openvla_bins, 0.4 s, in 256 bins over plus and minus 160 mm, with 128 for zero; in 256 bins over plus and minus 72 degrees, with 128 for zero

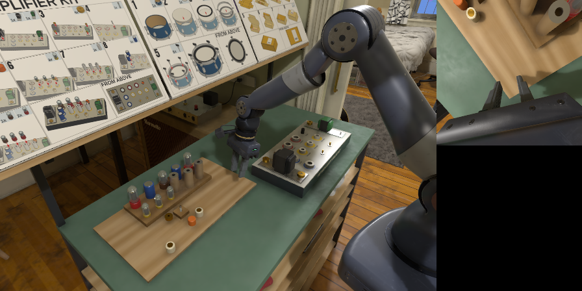R 65 83 928, -14 89 44, -53 -44 73, 33. Base. Camera 647, -2 -84 -54

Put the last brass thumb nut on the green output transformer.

53 161 85 121 139 155 77 128 128 128
